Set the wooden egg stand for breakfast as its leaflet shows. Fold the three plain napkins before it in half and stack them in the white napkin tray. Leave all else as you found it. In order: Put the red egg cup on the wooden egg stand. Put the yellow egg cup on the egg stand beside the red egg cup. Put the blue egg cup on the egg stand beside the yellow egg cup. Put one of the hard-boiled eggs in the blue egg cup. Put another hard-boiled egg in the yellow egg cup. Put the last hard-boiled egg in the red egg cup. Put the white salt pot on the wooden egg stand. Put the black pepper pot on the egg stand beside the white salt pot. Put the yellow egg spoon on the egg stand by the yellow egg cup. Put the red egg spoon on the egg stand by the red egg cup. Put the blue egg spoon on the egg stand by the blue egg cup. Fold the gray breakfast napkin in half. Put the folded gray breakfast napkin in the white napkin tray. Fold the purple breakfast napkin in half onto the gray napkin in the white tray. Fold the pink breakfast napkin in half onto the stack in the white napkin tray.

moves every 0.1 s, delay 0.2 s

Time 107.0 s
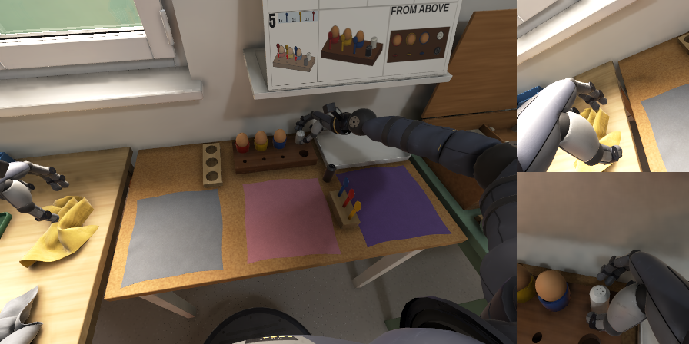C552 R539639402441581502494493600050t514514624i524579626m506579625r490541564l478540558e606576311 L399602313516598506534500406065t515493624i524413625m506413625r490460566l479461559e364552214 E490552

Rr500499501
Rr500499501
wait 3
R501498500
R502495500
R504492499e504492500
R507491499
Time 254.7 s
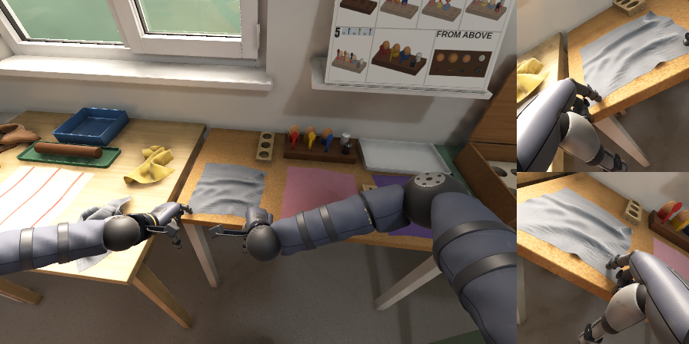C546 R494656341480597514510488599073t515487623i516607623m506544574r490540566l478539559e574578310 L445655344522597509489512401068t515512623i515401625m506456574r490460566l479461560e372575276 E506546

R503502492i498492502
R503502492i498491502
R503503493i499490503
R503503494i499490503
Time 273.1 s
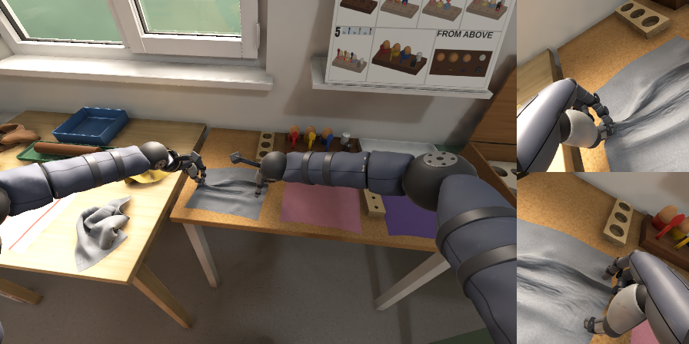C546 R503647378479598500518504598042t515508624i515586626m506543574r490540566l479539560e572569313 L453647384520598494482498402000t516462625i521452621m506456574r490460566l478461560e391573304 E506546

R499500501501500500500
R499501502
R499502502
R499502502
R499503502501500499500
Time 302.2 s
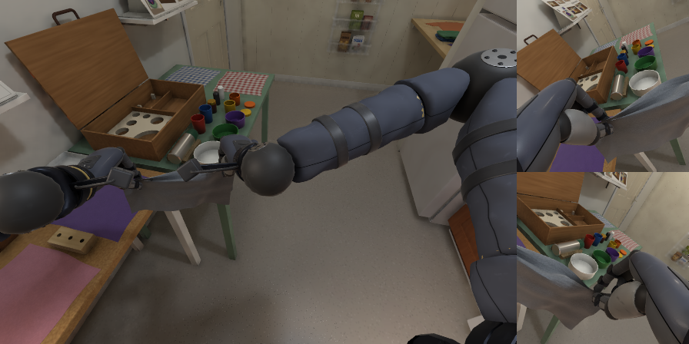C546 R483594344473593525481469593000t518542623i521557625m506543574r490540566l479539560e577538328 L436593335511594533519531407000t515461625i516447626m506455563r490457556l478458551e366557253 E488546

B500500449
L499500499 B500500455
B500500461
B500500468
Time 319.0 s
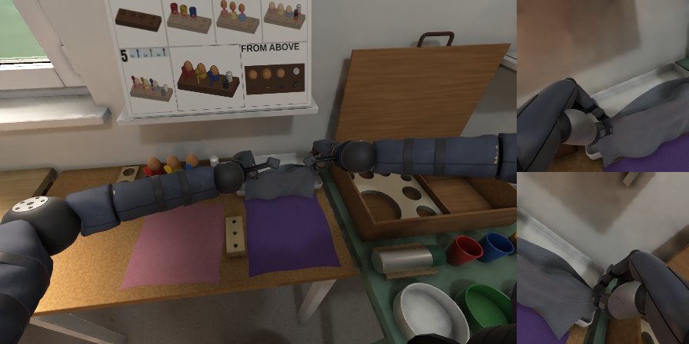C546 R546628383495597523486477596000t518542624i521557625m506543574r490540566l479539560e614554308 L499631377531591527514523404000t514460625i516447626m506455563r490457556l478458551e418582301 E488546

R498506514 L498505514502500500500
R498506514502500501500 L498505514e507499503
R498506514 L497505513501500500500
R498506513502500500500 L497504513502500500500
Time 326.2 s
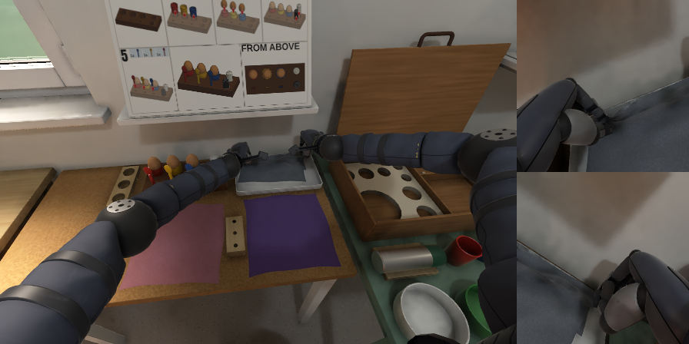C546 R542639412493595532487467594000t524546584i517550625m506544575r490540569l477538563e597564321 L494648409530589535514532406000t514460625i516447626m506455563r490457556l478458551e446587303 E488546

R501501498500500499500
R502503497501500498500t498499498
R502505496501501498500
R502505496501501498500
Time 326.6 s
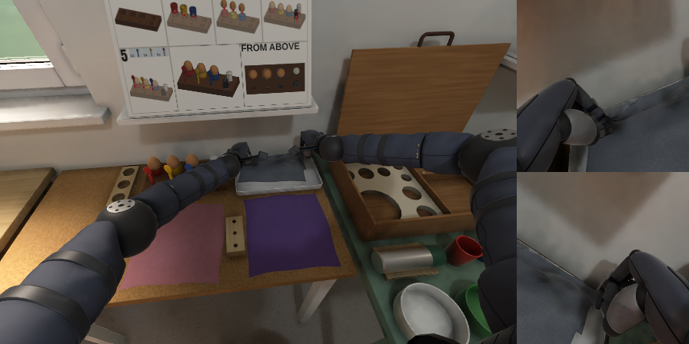C546 R542639411495594533486467593000t522544582i517548625m506543575r490540566l477539560e597564320 L494648409530589535514532406000t514460625i516447626m506455563r490457556l478458551e446587303 E488546

R502504497
R501503497500500499500e502506498
R492504496501499499500e503522494
R490504496501499499500e505541487
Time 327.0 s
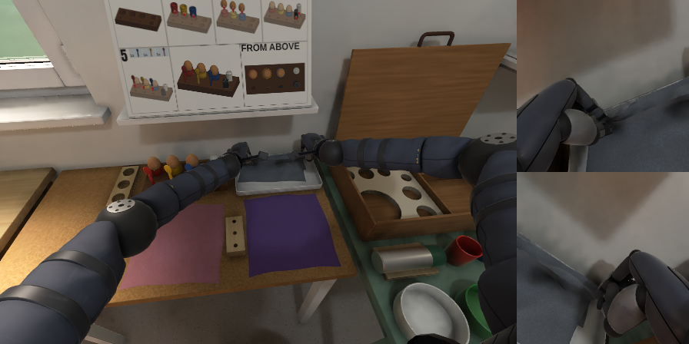C546 R543641410497594533486467593000t521544580i517548625m506543575r490540566l477539560e598566320 L494648409530589535514532406000t514460625i516447626m506455563r490457556l478458551e446587303 E488546

R503503498500501498500e508548480
R513502500500502498500e507537481
R510501500e503519490
hold
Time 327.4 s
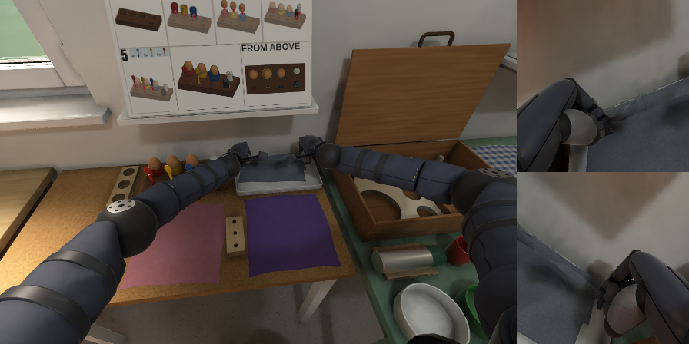C546 R544643408500594533486467593000t521544580i517548625m506543575r490540566l477539560e601584313 L494648409529589535514532406000t514460625i516447626m506455563r490457556l478458551e446587303 E488546

hold
hold
hold
hold
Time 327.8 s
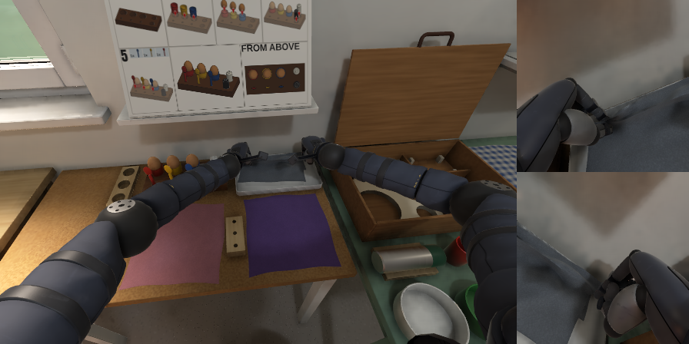C546 R544643409500594534486467593000t521544580i517548625m506543575r490540566l477539560e601585312 L494648409530589535514532406000t514460625i516447626m506455563r490457556l478458551e446587303 E488546

hold
R499501500
R499503500
R500504500
R500503500e499505498
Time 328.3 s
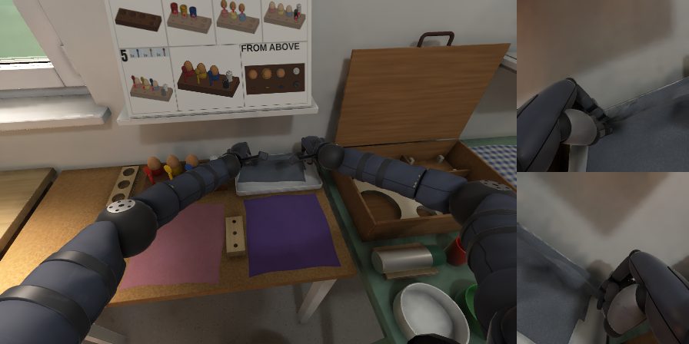C546 R544644409500594534486466593000t521544580i517548625m506543575r490540566l477539560e601585312 L494648409530589535514532406000t514460625i516447626m506455563r490457556l478458551e446587303 E488546

R500502499e499505498
Re499503500
hold
hold
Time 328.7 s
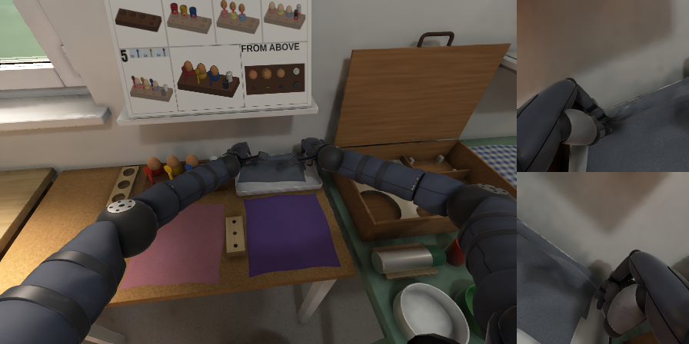C546 R544645409500594534486467593000t521544580i517548625m506543575r490540566l477539560e600587311 L494648409530589535514532406000t514460625i516447626m506455563r490457556l478458551e446587303 E488546

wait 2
Rt502502501i499505501
Rt514514507i498531504m500500514r500500507l500500501
Rt526529508i501563496m498529545r499508533l500499513
Rt530540502i505579478m497582544r495549553l492522540
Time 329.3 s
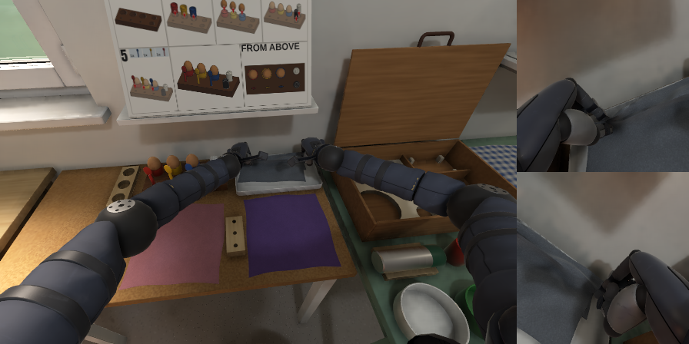C546 R544645409500594534486466593000t525548583i516558627m506542578r490539567l477539560e600587311 L494648409530589535514532406000t514460625i516447626m506455563r490457556l478458551e446587303 E488546

Rt523542490i508560472m499601513r494593532l483565536
Rt510533482i509530479m501575485r494591499l480581509
Rt501519486l488556490
Rt498507493i504501499m500504497l498515492
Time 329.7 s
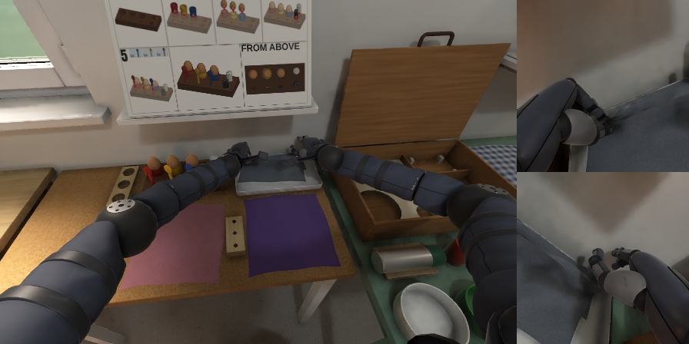C546 R544645409500594534486466593028t560596580i523638603m504640614r484624614l461597602e600587311 L494648409530589535514532406000t514460625i516447626m506455563r490457556l478458551e446587303 E488546

Rt499496506i502493507m500485508r500494504l500500499
Rt494487514i502486512m500428509r503446519l503478511
R500500501499500500500t486481518i502475517m501400473r506405493l513438503
R500500500t478483513m501424441r506413452l518427475
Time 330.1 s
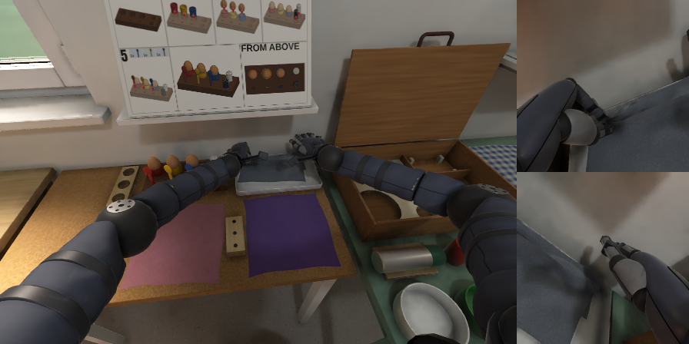C546 R544645409500594534486466593012t556598581i527632608m504616624r484623614l459610596e601587311 L494648409530589535514532406000t514460625i516447626m506455563r490457556l478458551e446587303 E488546

Rt482488506i501486507r504454443l513449452
Rt490493503i500494503l507484463
Rt497498500i500497501m500500494l503500482
Rt499498500r500501494l501501494
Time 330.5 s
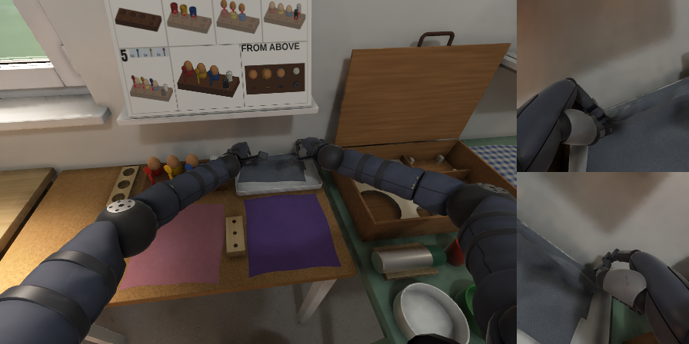C546 R544645409500594533486467593000t534580594i529611621m505540566r490536565l477536561e600587312 L494648409530589535514532406000t514460625i516447626m506455563r490457556l478458551e446587303 E488546

R500500499
R500499498499500499500r499501497
R501499496498500498500
R503499494496501497500
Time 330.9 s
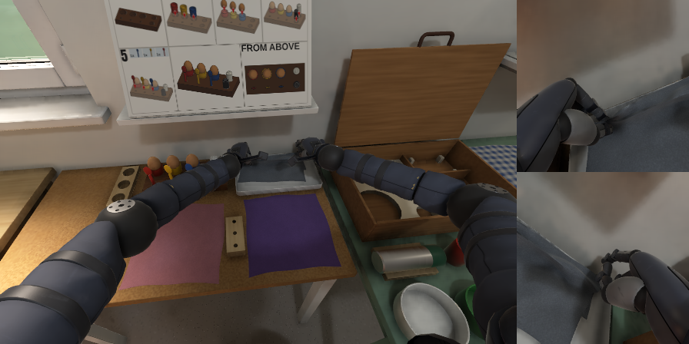C546 R544645408500595532486468594000t533578594i529610621m505540564r490537559l478537555e600586312 L494648409530589535514532406000t514460625i516447626m506455563r490457556l478458551e446587303 E488546

R504499491493501496500
R505497488490500495500
R506497485488500495500
R506497484488501494500
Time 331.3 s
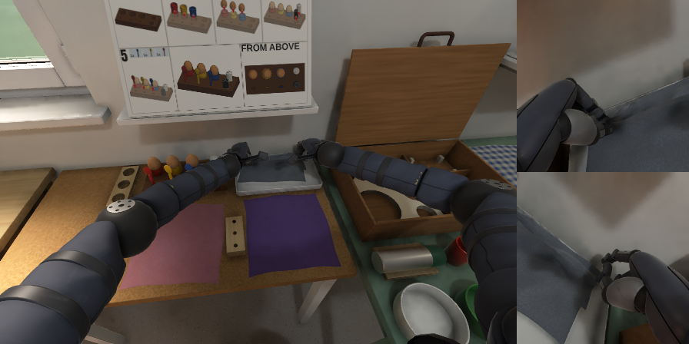C546 R546644404506597523485478596000t533578594i529610621m505540564r490537559l478537555e601583312 L494648409530589535514532406000t514460625i516447626m506455563r490457556l478458551e446587303 E488546

R506498484488501493500
R506499484488501494500
R505500486489500495500
R504502489492500496500
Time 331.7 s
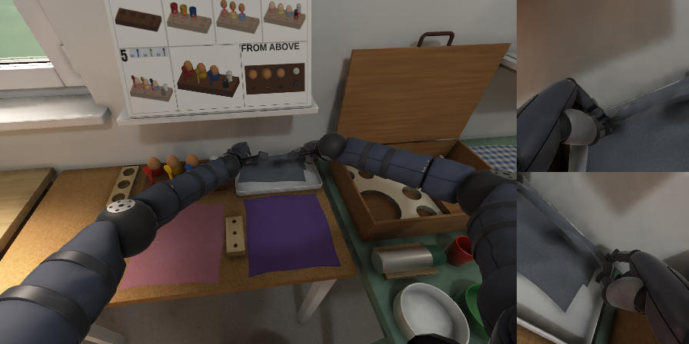C546 R549643396515599505485497599000t533578594i529610621m505540564r490537559l478537555e602579314 L494648409530589535514532406000t514460625i516447626m506455563r490457556l478458551e446587303 E488546

R503503492495500497500
R502505495497500498500
R501507497
R501508497
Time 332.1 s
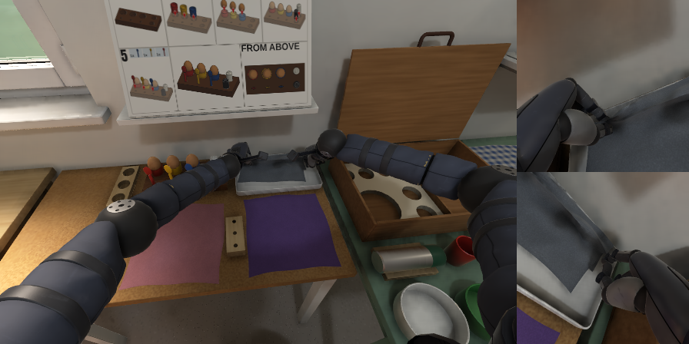C546 R551645392520598496485507599000t533578594i529610621m505540564r490537559l478537555e602578314 L494648409530589535514532406000t514460625i516447626m506455563r490457556l478458551e446587303 E488546

R501507498
R500505499
R500504499
hold
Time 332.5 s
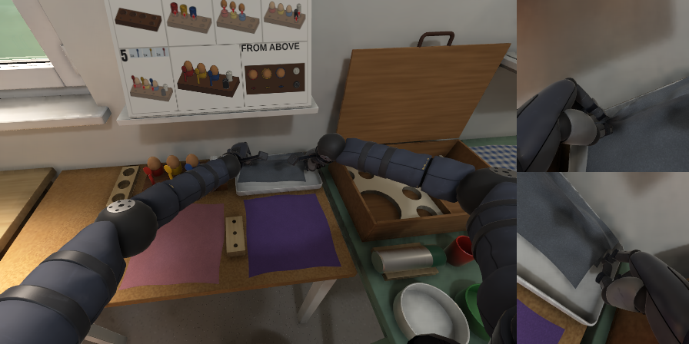C546 R551648391520598496485507599000t533578594i529610621m505540564r490537559l478537555e602579314 L494648409530589535514532406000t514460625i516447626m506455563r490457556l478458551e446587303 E488546

hold
R500500500
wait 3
R500501500
R500502500
R500503500
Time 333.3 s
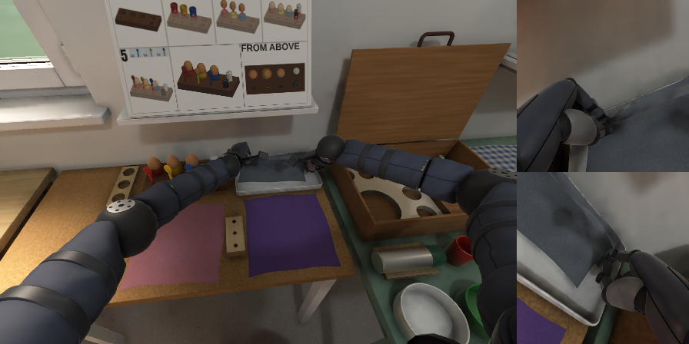C546 R551649391520598496485507599000t533578594i529610621m505540564r490537559l478537555e602579314 L494648409530589535514532406000t514460625i516447626m506455563r490457556l478458551e446587303 E488546

R500504501
R500504501
R500504500
R500503500
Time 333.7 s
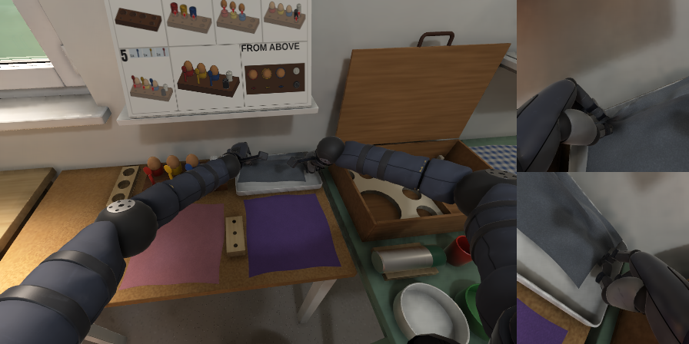C546 R552650392520598496485507599000t533578594i529610621m505540564r490537559l478537555e601580314 L494648409530589535514532406000t514460625i516447626m506455563r490457556l478458551e446587303 E488546

R500502500
hold
R500501500499500500500
hold
hold
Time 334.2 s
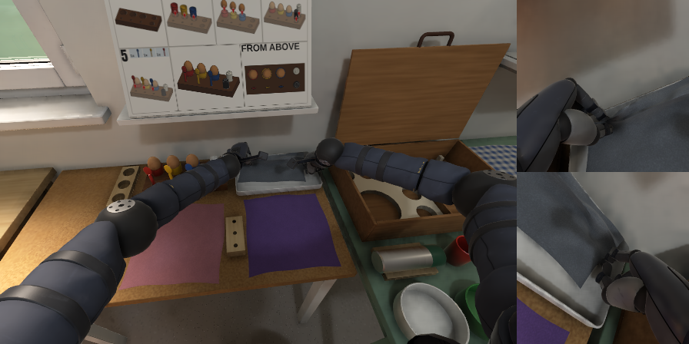C546 R551651392520598496485507599000t533578594i529610621m505540564r490537559l478537555e601581314 L494648410530589535514532406000t514460625i516447626m506455563r490457556l478458551e446587304 E488546

Ri500499500
R500501499
R501501497
R501501496
R501501495
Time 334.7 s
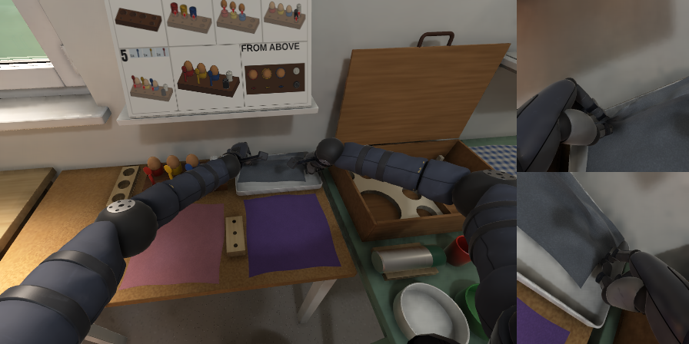C546 R552651391520598496485507599000t533578594i528611621m505540564r490537559l478537555e601581314 L494648409530589535514532406000t514460625i516447626m506455563r490457556l478458551e446587303 E488546

R500501494i501498501
R500501494
R501500494
R501501494i500497502
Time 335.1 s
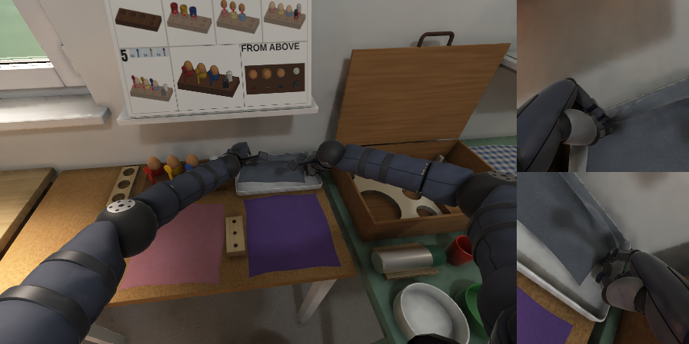C546 R552651389520598496485507599000t533578594i529611621m505540564r490537559l478537555e603580313 L494648409530589535514532406000t514460625i516447626m506455563r490457556l478458551e446587303 E488546

R501501495
hold
R500501498
Ri500497501
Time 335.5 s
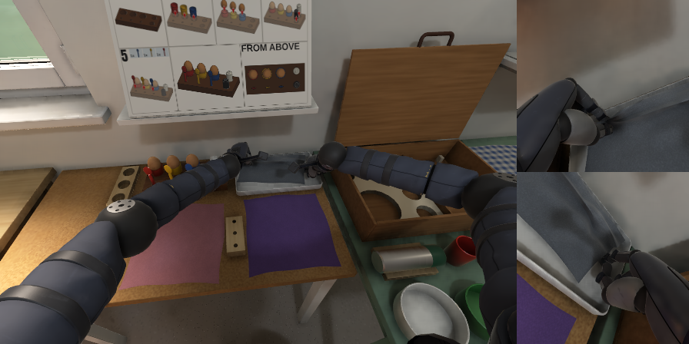C546 R552651387520598496485507599000t533578594i529611622m505540564r490537559l478537555e604580312 L494648410530589535514532406000t514460625i516447626m506455563r490457556l478458551e446587304 E488546

hold
hold
Ri500497500
hold
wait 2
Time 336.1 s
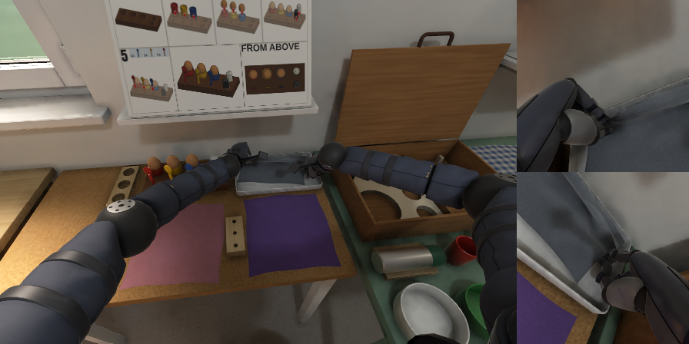C546 R552651387520598496485507599000t533578594i529609621m505540564r490537559l478537555e604580312 L494648409530589535514532406000t514460625i516447626m506455563r490457556l478458551e446587303 E488546

R500501499i500497501
hold
R500501498
R500501496
R500501494
R500501493
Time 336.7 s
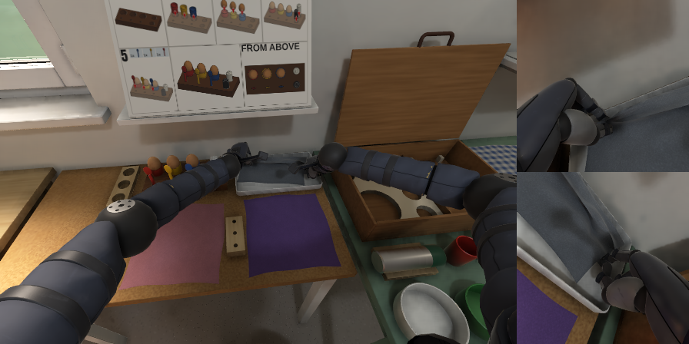C546 R552651386520598496485507599000t533578594i529609621m505540564r490537559l478537555e604580312 L494648409530589535514532406000t514460625i516447626m506455563r490457556l478458551e446587303 E488546

R500501493
R500501494
R500501494
R500501493i500497502
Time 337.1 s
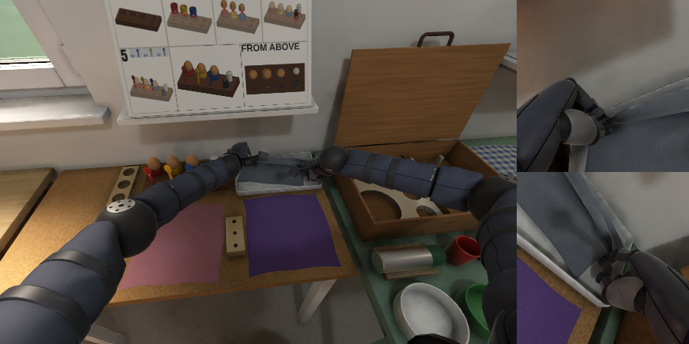C546 R552651383520598496485507599000t533578594i529609621m505540564r490537559l478537555e606580311 L494648409530589535514532406000t514460625i516447626m506455563r490457556l478458551e446587304 E488546

R500501493
R500501493i500498501
R500501493
R500501494
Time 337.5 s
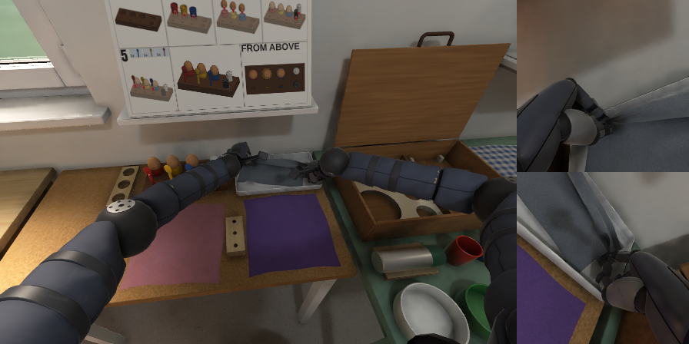C546 R552651381520598496485507599000t533578594i528609622m505540564r490537559l478537555e607580309 L494648409530589535514532406000t514460625i516447626m506455563r490457556l478458551e446587304 E488546

R500501494
R500501493i501499501
R500501493
R500501494i501498500
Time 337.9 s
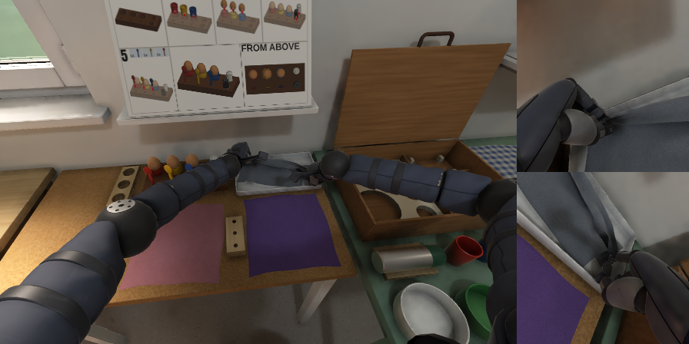C546 R552651378520598496485507599000t533578594i529610622m505540564r490537559l478537555e608580308 L494648409530589535514532406000t514460625i516447626m506455563r490457556l478458551e446587303 E488546

R500501494
R500501495
R500501497
Ri500498501
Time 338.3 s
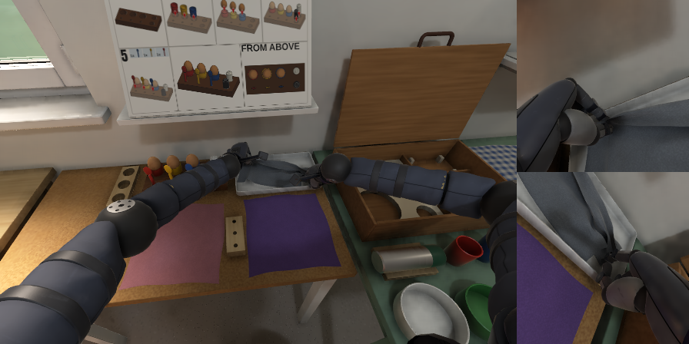C546 R552651375520598496485507599000t533578594i529609621m505540564r490537559l478537555e609580308 L494648409530589535514532406000t514460625i516447626m506455563r490457556l478458551e446587303 E488546

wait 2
R500500500
R500499500
R500496500
R500493500
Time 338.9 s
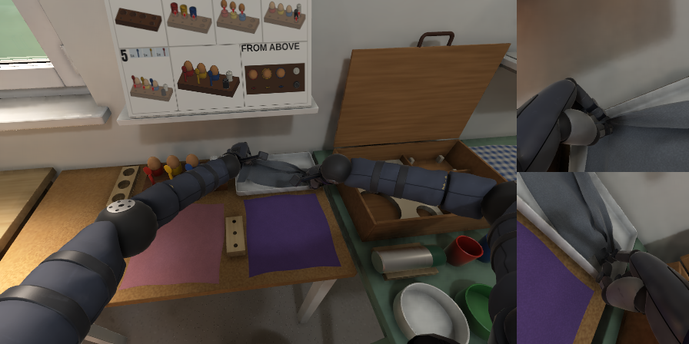C546 R551651375520598496485507599000t533578594i529609621m505540564r490537559l478537555e609580307 L494648409530589535514532406000t514460625i516447626m506455563r490457556l478458551e446587303 E488546

R500489500i499500500
R499487501i500502499
R498487504501500501500
R497488506501500502500
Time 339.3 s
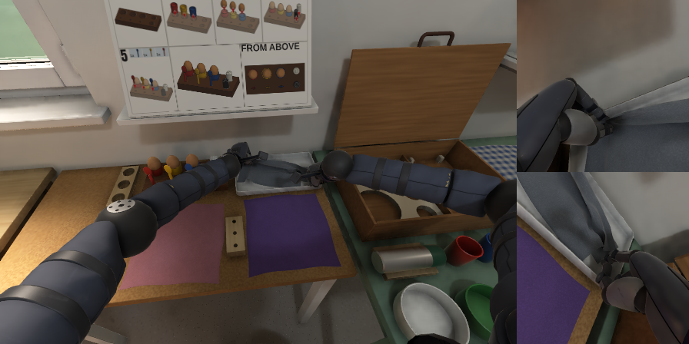C546 R551647375520598495485508599000t533578594i529608622m505540564r490537559l478537555e610578307 L494648409530589535514532406000t514460625i516447626m506455563r490457556l478458551e446587303 E488546

R496489509501500503500
R495491513502500503500
R494492514502500504500
R494492514502500505500
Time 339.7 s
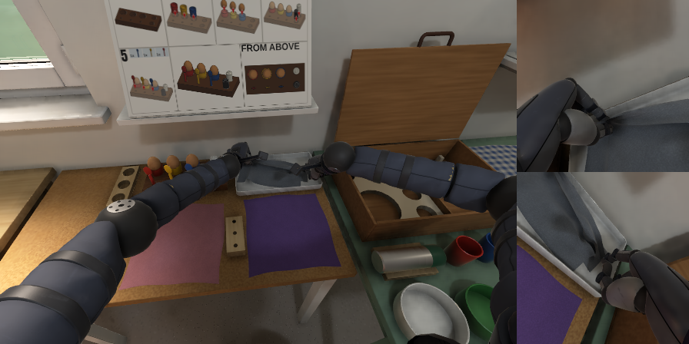C546 R550642379516599498485505599000t533578594i529610621m505540564r490537559l478537555e609577308 L494648409530589535514532406000t514460625i516447626m506455563r490457556l478458551e446587303 E488546

R494492515503500505500
R494493516503500505500
R494493516503500505500
R493493515503500504500
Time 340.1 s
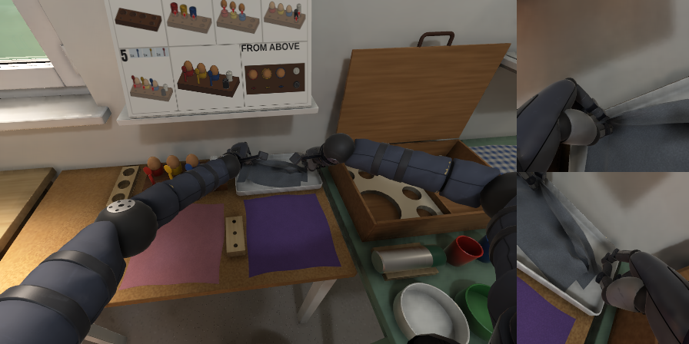C546 R547639386509600501485500599000t533578594i529610621m505540564r490537559l478537555e608577310 L494648409529589535514532406000t514460625i516447626m506455563r490457556l478458551e446587303 E488546

R493493515502500504500
R494494514502500504500
R496495511502500504500
R497496508502500503500
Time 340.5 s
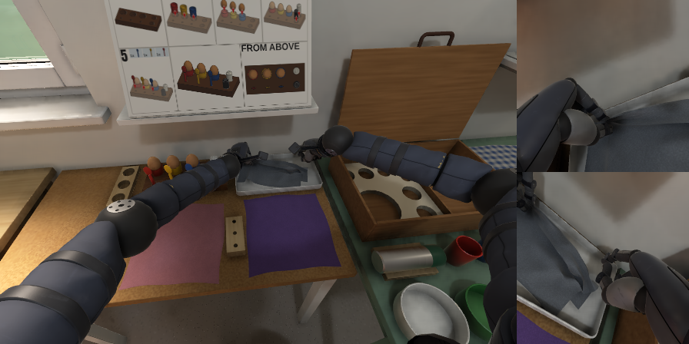C546 R544636393502600504485496599000t533578594i529610621m505540564r490537559l478537555e605577312 L494648409530589535514532406000t514460625i516447626m506455563r490457556l478458551e446587303 E488546

R498497505
hold
R500499501
hold
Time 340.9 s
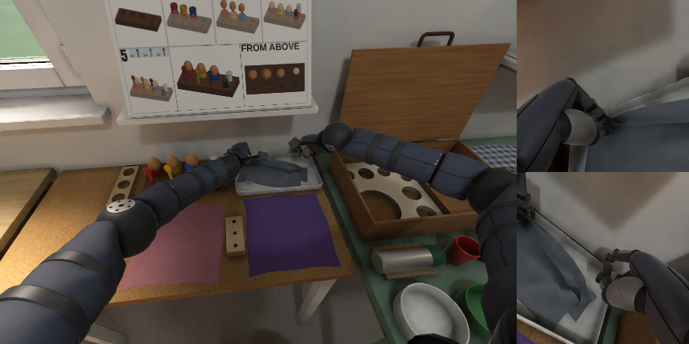C546 R543635396500600506485494599000t533578594i529610621m505540564r490537559l478537555e604577313 L494648409530589535514532406000t514460625i516447626m506455563r490457556l478458551e446587303 E488546

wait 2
Rt500498503i499500501
Rt499485516i496499502m501501501r500501500
Rt494455530i491497502m501502505r500501501l500500501
Rt489429528i489496502m501501506r500501503l501501503
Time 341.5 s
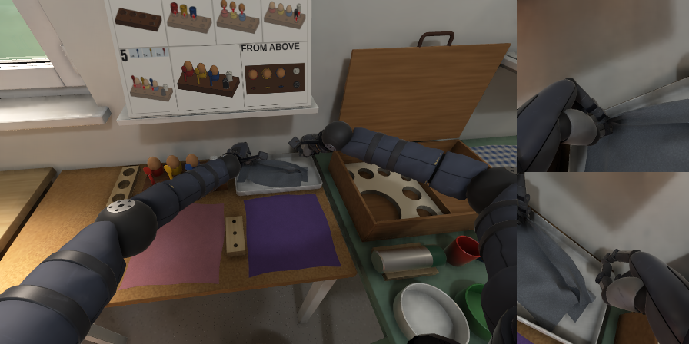C546 R543635396500600506485494599000t533574599i528610622m505540565r490537559l478537555e604577313 L494648409530589535514532406000t514460625i516447626m506455563r490457556l478458551e446587303 E488546

Rt486429513i492497501m500502508r500502506
Rt488451499i495498501m500502505l501500502
Rt492476495m500502503l500500501
Rl500500501
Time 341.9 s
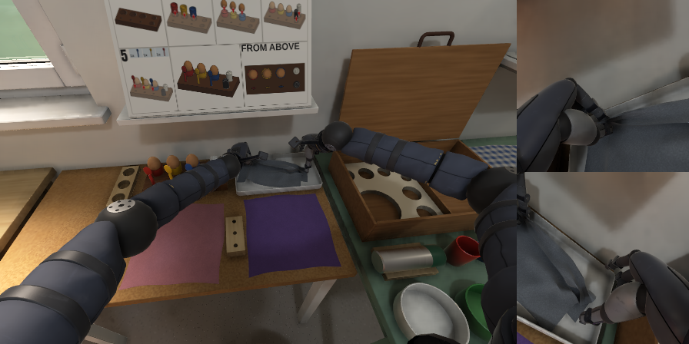C546 R543635396500600506485494599062t519497626i517606624m506543573r490539564l479538558e604577313 L494648409530589535514532406000t514460625i516447626m506455563r490457556l478458551e446587303 E488546

Rr500501501
Rt500510501i500492501l501501502 L500499500
R500500499500500501500t500511501i499488501 L500499499
R500499497t500513501i499489500 L500498498
